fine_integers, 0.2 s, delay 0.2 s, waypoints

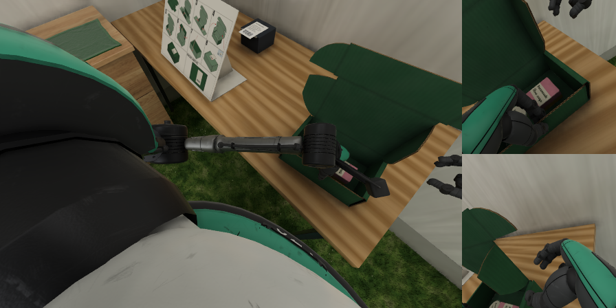R 454 -241 928, 11 90 -42, 99 -11 1, 45, tips 15 17 124, 24 77 125, 7 76 125, -10 41 66, -21 39 59. L 360 -52 843, -13 -11 -99, -96 28 9, 0, tips 16 -39 124, 24 -52 126, 8 -50 123, -10 -43 56, -22 -42 51. Base. Head 35 59. Camera 92 40 1308, 34 30 -89, 57 -82 -5
45371,-24056,92787,-16160,-14540,-10513,4496,1500,1662,12440,2367,7667,12516,663,7648,12543,-957,4076,6566,-2145,3906,5927,36041,-5211,84294,17922,-23703,183,0,1619,-3912,12430,2370,-5194,12612,757,-5021,12320,-1039,-4320,5563,-2194,-4198,5128,0,0,0,6120,10244

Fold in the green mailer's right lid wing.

47010,-22911,92787,-16159,-14533,-10507,4578,1498,1653,12438,2346,7682,12537,660,7666,12547,-961,4058,6496,-2129,3903,5936,35904,-5194,83280,18028,-23764,-89,0,2061,-7628,10340,1759,-3117,11528,436,-3742,11544,-1063,-4357,5538,-2149,-4181,5138,3,10,1,6107,10235
